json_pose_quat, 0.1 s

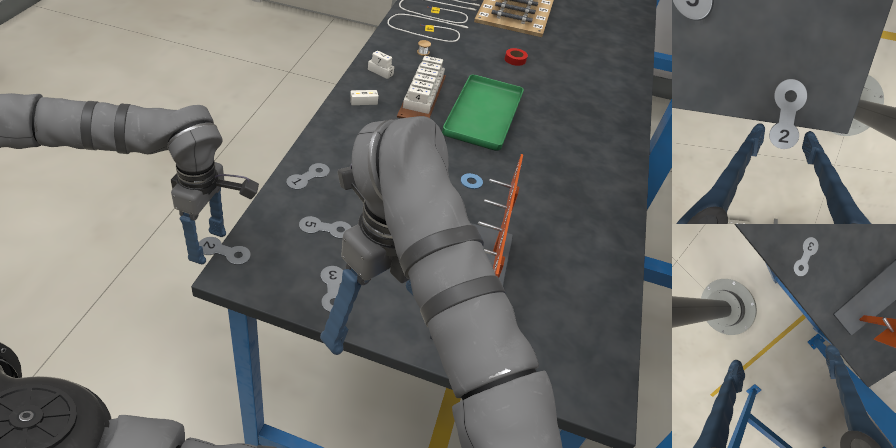R 420 -360 1036, 0 0 -100, 90 -43 0, 124. L 572 36 811, 0 0 -100, -99 -10 0, 60. Camera -29 -503 1672, 63 29 -72, 46 -88 5
{"right": {"position": [0.420, -0.360, 1.036], "rotation": [0.001, -0.846, -0.533, 0.000], "gripper": 0.124}, "left": {"position": [0.572, 0.036, 0.811], "rotation": [0.002, 0.743, -0.669, 0.000], "gripper": 0.060}}

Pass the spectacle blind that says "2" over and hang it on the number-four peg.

{"left": {"position": [0.572, 0.037, 0.799], "gripper": 0.026}}
